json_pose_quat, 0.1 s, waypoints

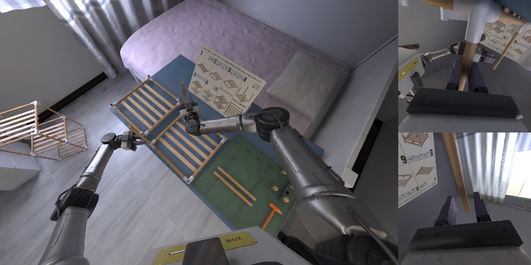R 638 -13 197, 99 12 0, -12 99 0, 36. L 488 248 101, -11 -99 2, 99 -11 -1, 20. Base. Camera 215 -10 785, 36 -6 -93, -17 -98 0
{"right": {"position": [0.638, -0.013, 0.197], "rotation": [0.707, -0.043, 0.705, 0.043], "gripper": 0.036}, "left": {"position": [0.488, 0.248, 0.101], "rotation": [0.472, 0.522, 0.469, -0.534], "gripper": 0.020}, "base": [0.000, 0.000, 0.000]}

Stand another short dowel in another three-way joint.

{"right": {"rotation": [0.706, -0.043, 0.705, 0.043]}, "left": {"position": [0.487, 0.247, 0.096], "rotation": [0.471, 0.528, 0.470, -0.527], "gripper": 0.036}, "base": [0.000, 0.000, 0.001]}
